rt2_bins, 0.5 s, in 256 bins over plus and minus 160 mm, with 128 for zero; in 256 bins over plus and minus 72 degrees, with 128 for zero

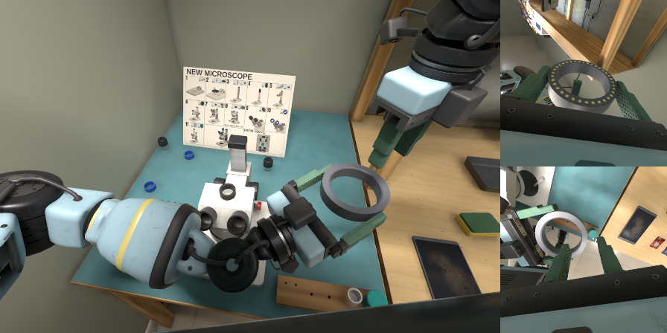R 355 -233 419, 1 -2 -100, 37 -93 3, 42. L 339 -187 346, 37 -91 18, 93 37 -1, 99. Base. Head -6 47. Camera 135 -8 647, 68 -7 -73, -10 -99 0

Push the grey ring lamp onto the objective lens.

0 136 179 118 130 144 111 131 122 135 79 136 133 159 46 128 128 128 128 128
